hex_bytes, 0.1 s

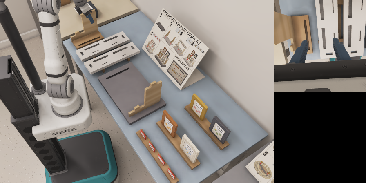R -286 997 1298, 22 97 13, 53 -1 -85, 55. Base. Camera 1252, 0 80 60, 100 0 0

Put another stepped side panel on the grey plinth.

8226D8819800800800807800800800
